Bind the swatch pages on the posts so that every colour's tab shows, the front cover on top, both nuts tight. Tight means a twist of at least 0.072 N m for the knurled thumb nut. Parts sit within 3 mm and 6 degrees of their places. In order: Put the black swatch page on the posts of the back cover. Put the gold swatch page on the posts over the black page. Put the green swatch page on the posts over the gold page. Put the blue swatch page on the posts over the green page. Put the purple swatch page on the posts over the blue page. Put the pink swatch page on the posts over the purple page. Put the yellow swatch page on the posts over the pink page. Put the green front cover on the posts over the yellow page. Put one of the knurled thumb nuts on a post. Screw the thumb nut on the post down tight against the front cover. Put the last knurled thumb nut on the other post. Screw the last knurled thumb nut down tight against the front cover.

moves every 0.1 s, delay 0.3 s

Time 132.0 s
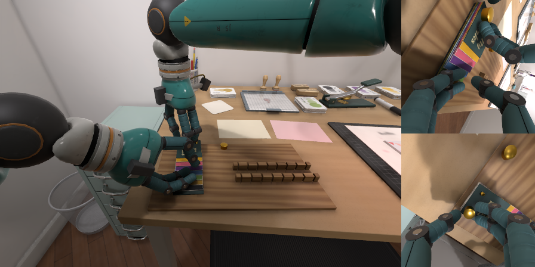C535 R487557330500600500572500431021t500481645i512519646m488518646e548494286 L494558307565564540549424543008t500513645i512488647m488488647e403533231 E499535

R500499499500440500500
R500500498499440500500
R501500499499440500500t500502500i500499500m500499500
R502500500500440500500t500505500i500496500m500496500
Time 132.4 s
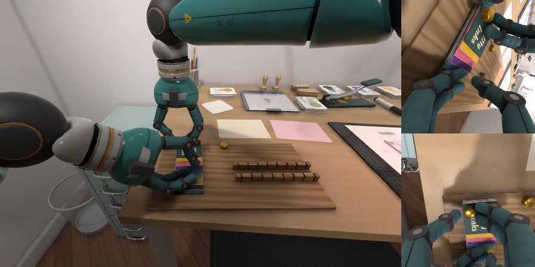C534 R484559330500600500599500512021t500481645i512519646m488518646e545493287 L491560306565564540549424543008t500513645i512488647m488488647e400536231 E499535

R502501500500440500500e502498500
R501502499499440500500t500505500i500496500m500496500
R501501499499441500500t500505500i500496500m500496500
R500501500500475500500t500505500i500501500m500499500 Li500494502
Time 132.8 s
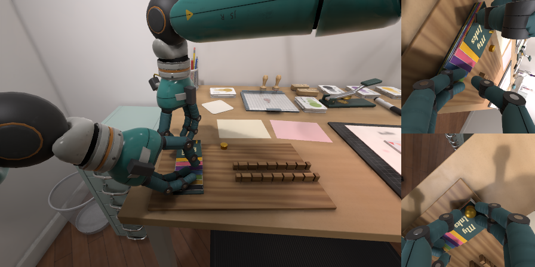C534 R484559329500600500553500585018t500482645i512518646m488517646e546490289 L491560306565564540549424542008t500513645i512488647m488488647e400536231 E499535

R499500500500523500500t500505500i500501500m500501500
R498500500500552500500t500503498i500497499m500498499
R498500501500559500500t500506497i500493498m500493498
R499500502500560500500t500509495i500489497m500490497
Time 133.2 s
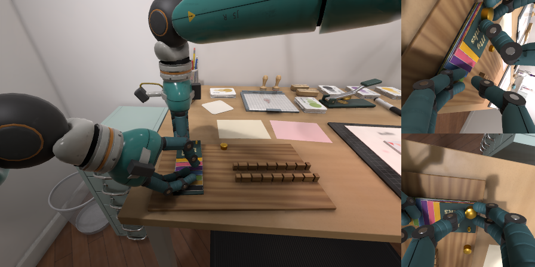C535 R488558329500600500486500599010t500488646i512516647m488514647e550487289 L494558307565564540549424543008t500513645i512488647m488488647e403533231 E499535

R499500502501560500500i500491497e499509497
R499500502501561500500t500510495
R500500501500560500500t500511495
R500500502500560500500m500494498 Li500494501
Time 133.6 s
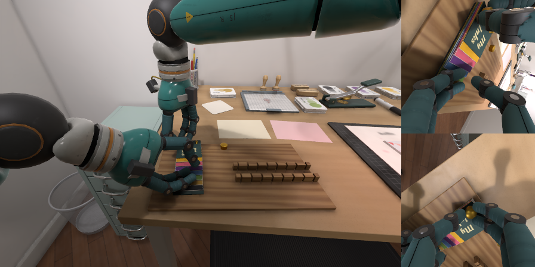C535 R487558329500600499563500578008t500489645i512514646m488512646e549489288 L494558307565564540549424543008t500513645i512488647m488488647e403533231 E499535

R500500502500560500500
R500500501501560500500
R501500501501560500500
R501500501500560500500e497509495
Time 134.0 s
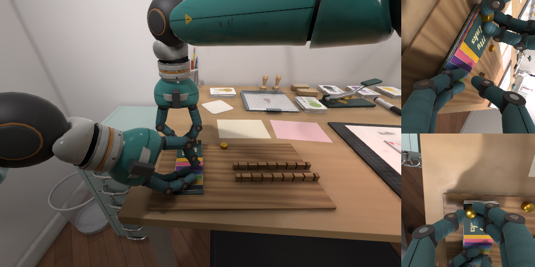C535 R487558330500600500599500488007t500489645i512514646m488512646e548492287 L494558307565564540549424543008t500513645i512488647m488488647e403533231 E499535

R501500500500560500500
R501500500500560500500
R501500500500560500500
R501499499500560500500
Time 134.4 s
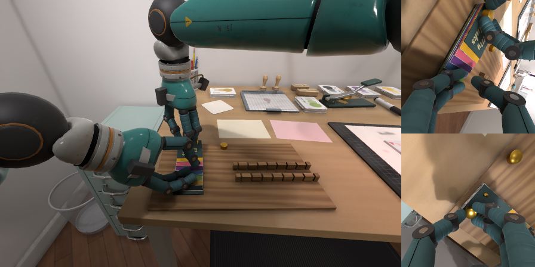C535 R487558331500600500553500415007t500489645i512514646m488512646e547495285 L494558307565564540549424543008t500513645i512488647m488488647e403533231 E499535

R501500498500560500500
R501500498500560500500
R500500498500560500500e496511493
R500499498500560500500
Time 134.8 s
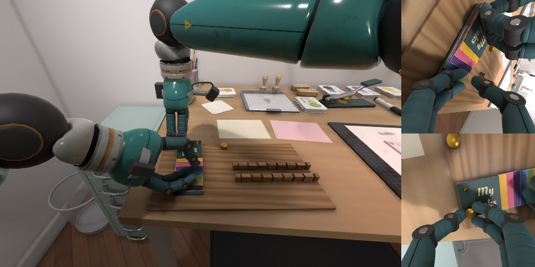C535 R488558331500600500477500403007t500489645i512514646m488512646e547498284 L494558306565564540549424543008t500513645i512488647m488488647e403533231 E499535

R500499498500560500500t500509496
R500499498500559500500t500504498i500497499m500497499
R500500499500559500500t500499500i500501500m500501500 Li500494502
R500500499500543500500t500498500i500502500m500502500
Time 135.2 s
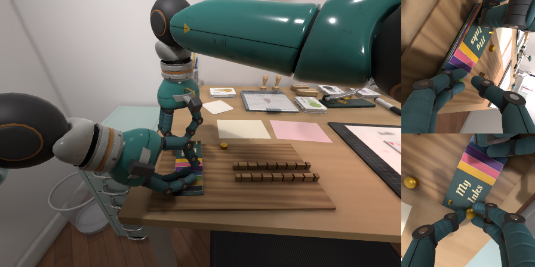C535 R488558330500600500410500457007t500489645i512514646m488512646e545502282 L494558306565565540549424543008t500513645i512488647m488488647e403533231 E499535

R500500500501519500500t500497500i500503500m500503500
Rt500497500i500504500m500504500
R500500500500500500500t500497500i500504500
R500500500t500496500i500502500m500503500
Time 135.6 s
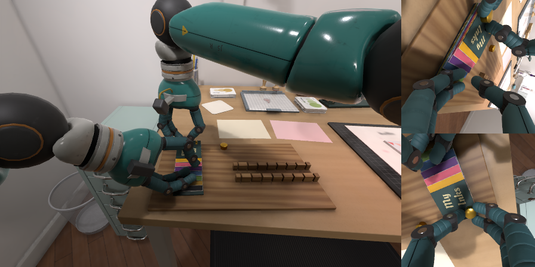C535 R488558330500600499406500534011t500487645i512515647m488513646e544505279 L494558307565564540549424543008t500513645i512488647m488488647e403533231 E499535

Ri500499500
R500500500500499500500i500499500
R500500500500482500500m500501500e500499501
R499499500500458500500t500499500
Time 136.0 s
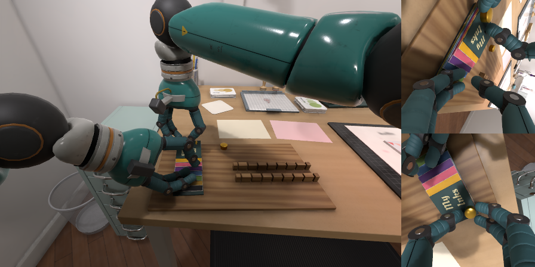C535 R488558330500600500407500537018t500483645i512519647m488517646e544505279 L494558307565564540549424543008t500513645i512488647m488488647e403533231 E499535

R499499501500444500500
R499500502500441500500
R500501502499441500500 Li500495501
R499500501499440500500e502492505
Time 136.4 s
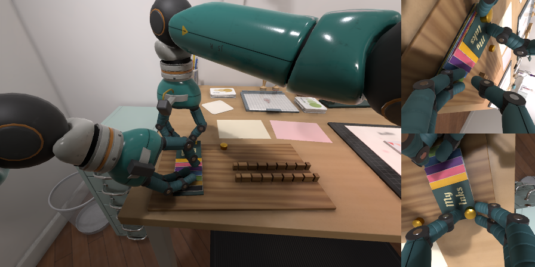C535 R488558330500600500400500508020t500481645i512518646m488518646e544504280 L494558307565564541549424543008t500513645i512488647m488488647e403533231 E499535

R499500501500440500500
R499500501500439500500
R499500501500440500500
R498500500500440500500
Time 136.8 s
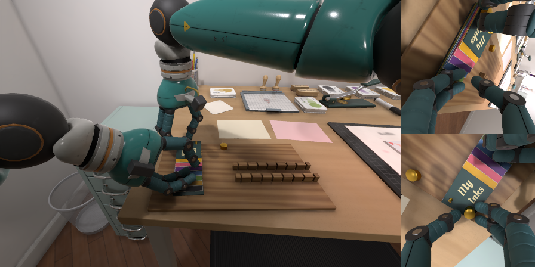C535 R488558330500600500439500421021t500480645i512518646m488518646e546499283 L494558306565564540549424543008t500513645i512488647m488488647e403533231 E499535

R499500499500440500500
R498500500500440500500e501495503
R499500499499440500500
R499500499499440500500
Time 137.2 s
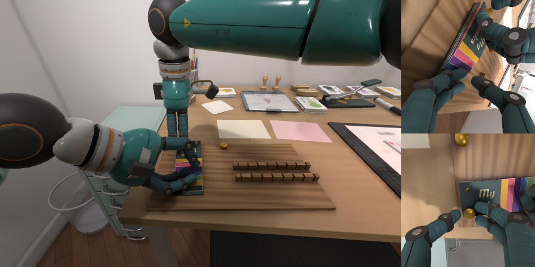C535 R487557330500600500524500403021t500480645i512518646m488518646e547495285 L494558307565564540549424543008t500513645i512488647m488488647e403533231 E499535

R499499500500440500500 Li500494502
R500500499500440500500
R500500498500441500500 Li500493502
R500500498500441500500
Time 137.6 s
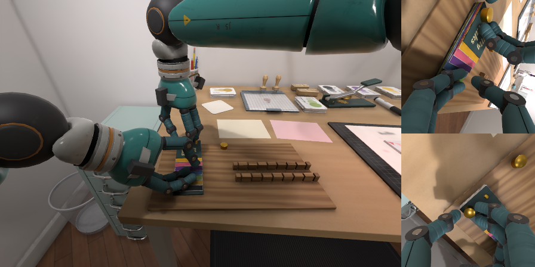C535 R487557330500600500591500458021t500480645i512518646m488518646e548492287 L494558307565564540549424543008t500513645i512489646m488488647e403533231 E499535

R501501499499440500500e502497501
R501500499499439500500t500502500i500499500m500499500
R501501499499440500500t500505500i500495500m500495500
R501501500500440500500
